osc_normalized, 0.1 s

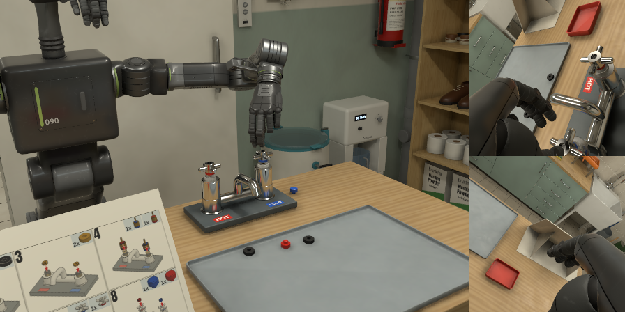R 435 39 1341, 0 0 -100, 100 0 0, 96, tips 15 -12 123, 21 106 124, 4 106 125, -13 107 122, -28 104 102. L 468 397 1029, 0 0 -100, -76 65 -1, 30, tips 15 -24 124, 24 -69 125, 6 -69 125, -10 -41 66, -22 -39 59. Camera 1453 -177 1402, -84 43 -34, 46 88 -4

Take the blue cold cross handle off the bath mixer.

[0.000, 0.000, 0.000, 0.000, 0.000, 0.000, -1.00, 0.000, 0.000, 0.000, 0.000, 0.000, 0.000, 0.000, 0.000, 0.000, 0.000, 0.000, 0.000, 0.000, 0.000, 0.000, -0.009, 0.018, -0.017, -0.003, 0.008, -0.025, 0.38, 0.000, 0.000, 0.000, 0.000, 0.000, 0.000, 0.000, 0.000, 0.000, 0.000, 0.000, 0.000, 0.000, 0.000, 0.000]
